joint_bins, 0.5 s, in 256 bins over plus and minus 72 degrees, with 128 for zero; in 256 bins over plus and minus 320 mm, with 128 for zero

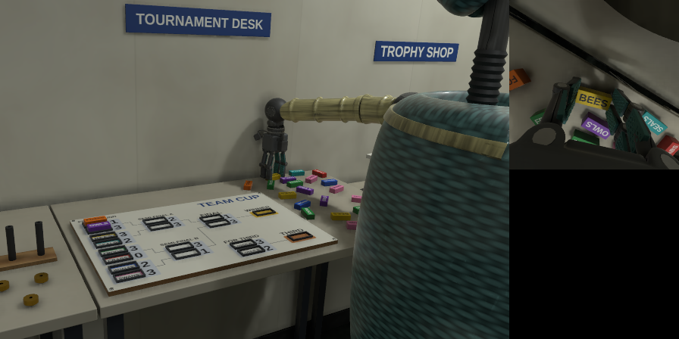R joints 96 42 73 57 101 81 -169, 952 -466 13, 0 0 -100, 5 -100 0, 55. Torso joints 547. Base. Camera -266 729 545, 71 -64 -29, -66 -75 5

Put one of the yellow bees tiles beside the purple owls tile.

131 129 129 130 128 131 130 100 128 128 128 128
